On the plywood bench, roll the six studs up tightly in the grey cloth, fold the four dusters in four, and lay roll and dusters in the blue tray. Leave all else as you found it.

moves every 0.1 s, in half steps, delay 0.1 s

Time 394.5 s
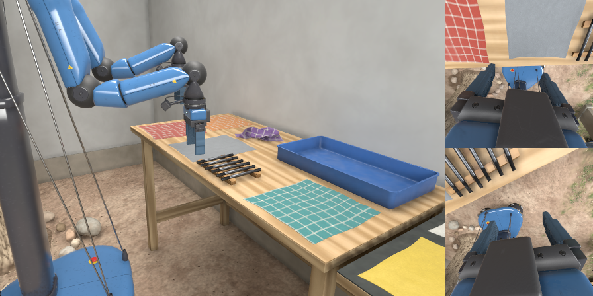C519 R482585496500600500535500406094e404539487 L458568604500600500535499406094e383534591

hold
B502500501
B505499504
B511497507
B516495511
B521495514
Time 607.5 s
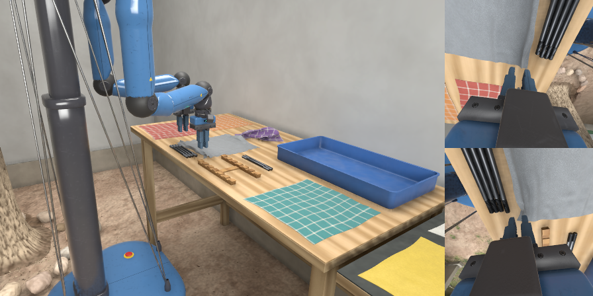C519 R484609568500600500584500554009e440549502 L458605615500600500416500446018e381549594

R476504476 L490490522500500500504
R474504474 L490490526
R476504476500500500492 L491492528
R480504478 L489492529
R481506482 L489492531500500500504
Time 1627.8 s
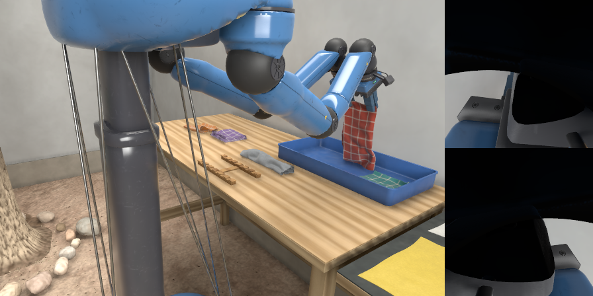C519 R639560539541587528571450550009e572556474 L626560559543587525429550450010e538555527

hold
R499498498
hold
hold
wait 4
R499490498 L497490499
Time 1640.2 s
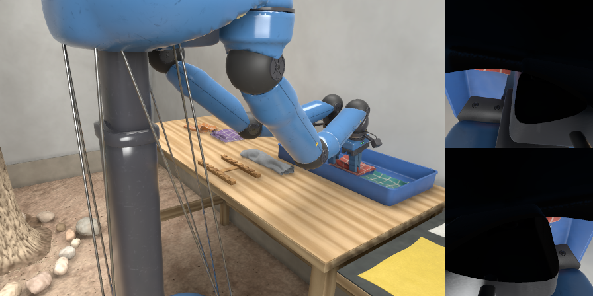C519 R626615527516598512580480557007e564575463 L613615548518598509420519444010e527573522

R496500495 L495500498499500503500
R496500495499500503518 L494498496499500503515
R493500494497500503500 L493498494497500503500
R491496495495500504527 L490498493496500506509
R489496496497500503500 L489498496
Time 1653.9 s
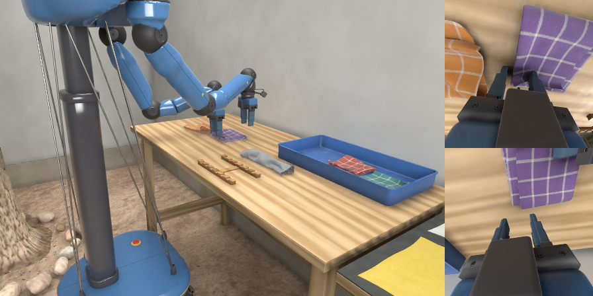C519 R535602638503600502445500584045e484565577 L497619648505600492554491417045e421583630

L504502494495500498500
L505502491495500498486
L506502493497500497500
L504502494497500497492
L504502494497502497500
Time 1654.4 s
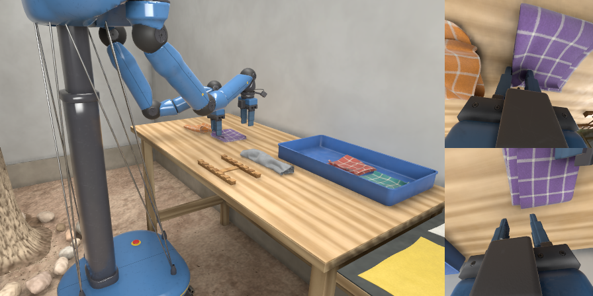C519 R535602638503600502445500584045e484565577 L498619647507599489554487417030e421583630

L502502495495502498497
L502502495494500496500
L502502495497500497494
L504502494497500497500
L505500496497500497497
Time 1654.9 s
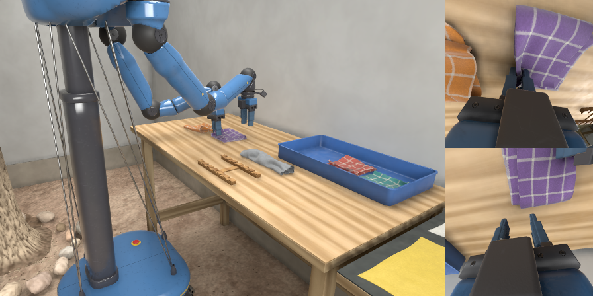C519 R535602638503600502445500584045e484565577 L498619646509598485553483417014e420583630

L503502497
L503502497500500500494
L504500494500500500494
L503506492
hold
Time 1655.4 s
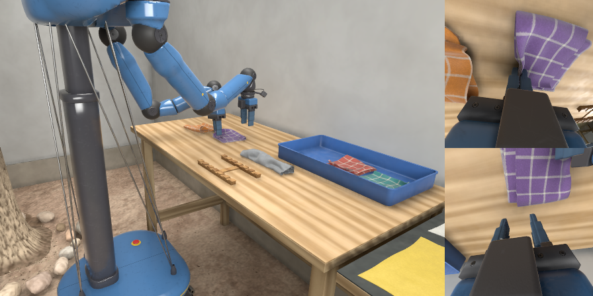C519 R535602638503600502445500584045e484565577 L499618645511598484553481418006e420583630

hold
hold
hold
hold
hold
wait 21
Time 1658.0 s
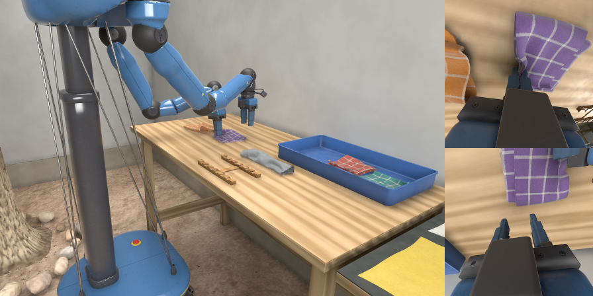C519 R535602638503600502445500584045e484565577 L500618644511598484553481418006e420583630

hold
R499502503 L500500500
R496502506 L500496500
R491502510 L500494500
R490502513 L500492500
R489504514 L500492500499500498500
R487504515 L500496500498500496500
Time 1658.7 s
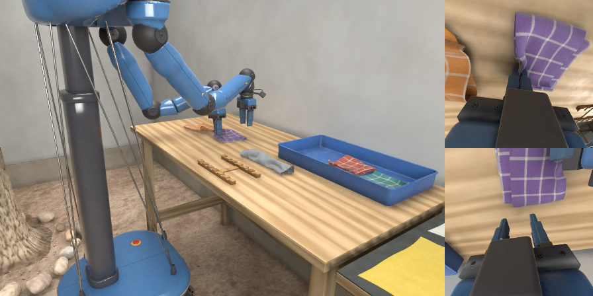C519 R533603640503600502445500584045e484565578 L500617644511598484553481418006e421583630

R485504515 L498498501499498492500
R486502517 L498498501497498488500
R482502519497500499500 L498498501496500486500
R479504522 L498500501495500485500
R477506523497500499500 L499500503495498485500
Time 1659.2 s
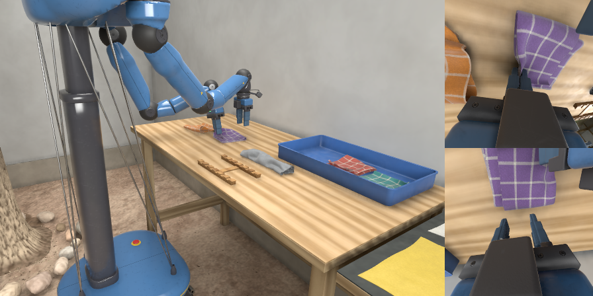C519 R529604644503600501445501584045e482564581 L500616644519596482552474418006e417585630

R477504523496500500500 L500500500493500484500
R476504524496500500500 L500498500495500483500
R476504524497500497500 L498500501495498485500
R477504523495500498500 L498498501496498486500
R477502523496500500500 L498500501496500491500
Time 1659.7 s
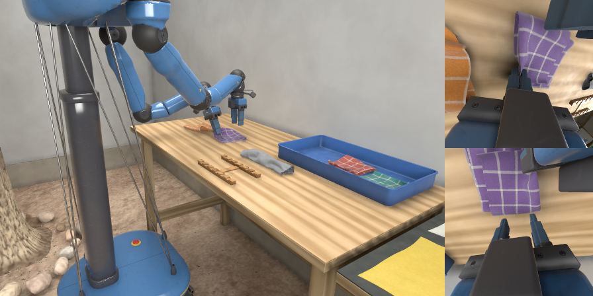C519 R523605651504600497445505584045e479561586 L499616644533592477548463421006e409587629

R478502520496500500500 L500500500498500495500
R479504518 L500500500
R485502515497500499500
R488500512497500499500
hold
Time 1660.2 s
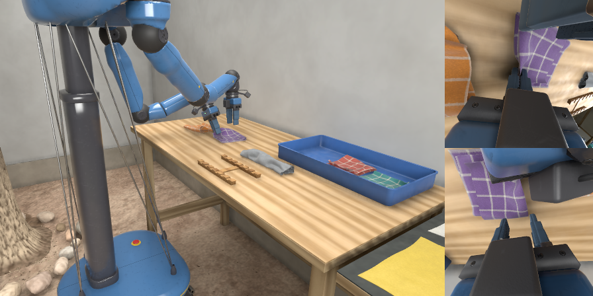C519 R517606656505600493445509583045e477558591 L499616645538589476546459421006e407588628

R498500501
hold
hold
hold
hold
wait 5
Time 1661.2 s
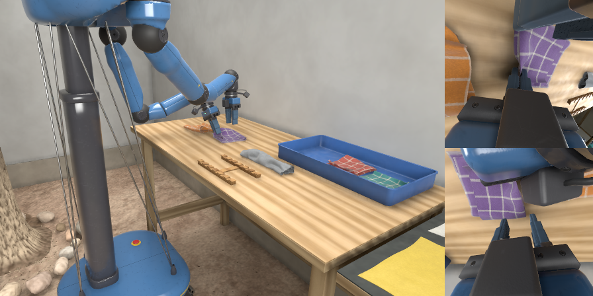C519 R517606657505600492445509583045e477557591 L499616645538589476547459421006e407588628

hold
hold
hold
hold
hold
hold
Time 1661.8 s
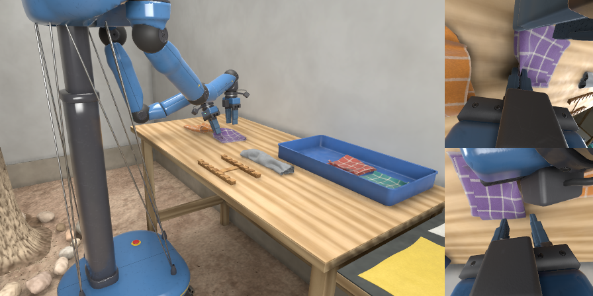C519 R517606657505600492445509583045e477557591 L499616645538589476547459421006e407588628

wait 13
R499508498
R498516496
R498524495
R499526494
R499528494
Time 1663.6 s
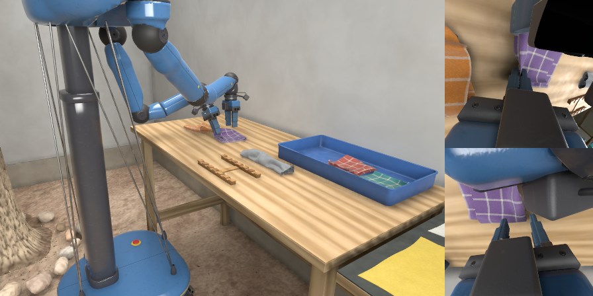C519 R516610656505600492445509583045e477558591 L499616645538589476547459421006e407588628

R499528494
R498524495
R498520496
R499516498
R500512500
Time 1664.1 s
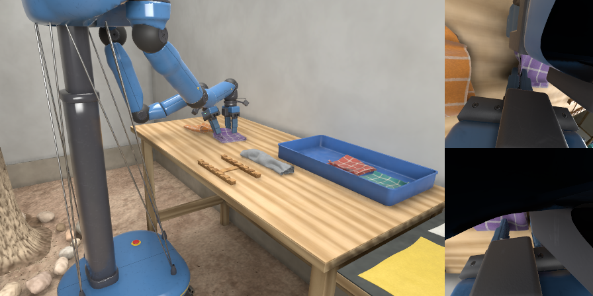C519 R516617655505600492445509583045e476560589 L499616645538589476547459421006e407588628

R500508500
R500504500
R500502500
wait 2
R500502500500500500495
R502502499497500499500
R503500497497500497490
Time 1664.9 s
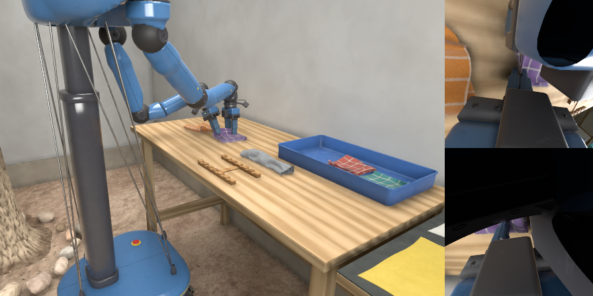C519 R516619655505600492445509583045e476560589 L499616645538589476546459421006e407588628

R504502494497500497500
R504502494495500498485
R504500494
R504500494497500497492
R504500494497500497500
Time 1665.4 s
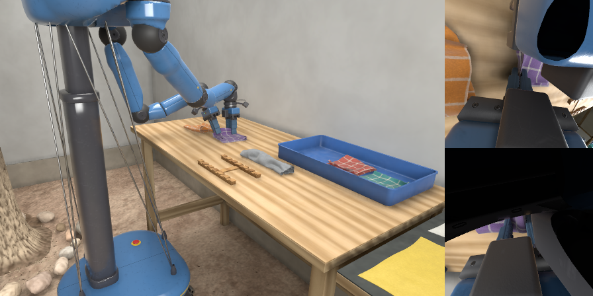C519 R517619654507599489446513583030e476560590 L499616645538589476547459421006e407588628

R502500495495500498497
R502500495495500498500
R502500495497500497495
R504500494497500497500
R503500497497500497497
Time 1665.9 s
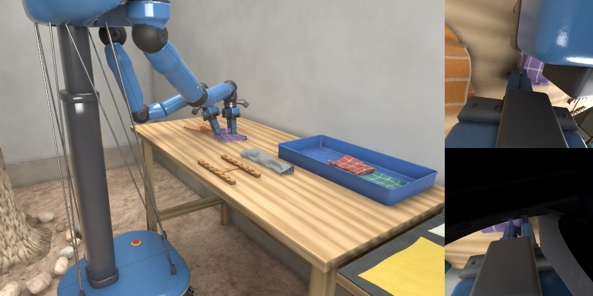C519 R518619653509598485446517582015e476559590 L499616645538589476546459421006e407588628

R503500497
R503500497500500500493
R504500494500500500493
R504500494
R505500496
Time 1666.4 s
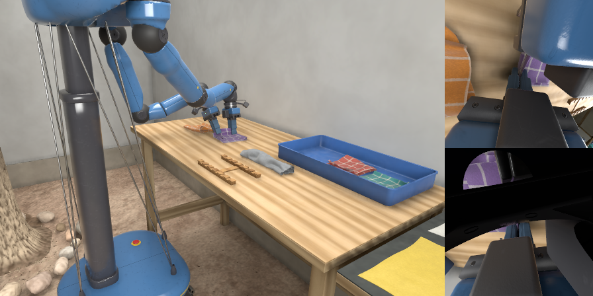C519 R518619651511598484446519582009e476559590 L499616645538589476546459421006e407588628

hold
hold
hold
R504492498503504501500 L502494499503502503500
R507486497506508504500 L504488498508506503500
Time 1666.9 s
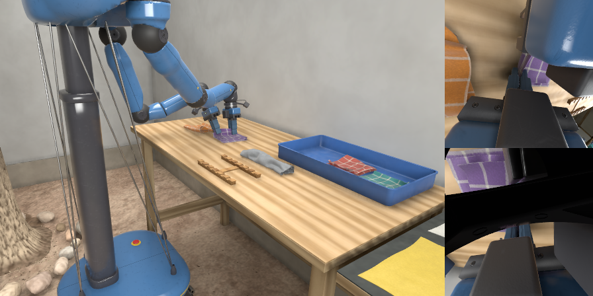C519 R519618651510598484446519582008e476560589 L499616645538590476546460421006e407588628

R511480495509508505500 L505482498513508505500
R510476493511510506500 L508476499516508506500
R512472493514512507500 L508472499516510506500
R514470492514514507500 L508472499518512505500
R514470492516514506500 L509472500518512505500
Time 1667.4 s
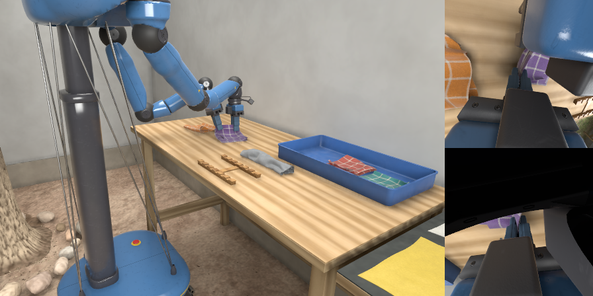C519 R521612649504600493454508589008e478562586 L502610644532594486541473413006e413586629

R514472492516514506500 L510474498518512505500
R514472492516516506500 L510474498520512506500
R515472489516518506500 L510474498520514506500
R514472487518518507500 L510474498522516506500
R515472485520520506500 L510474498522518506500
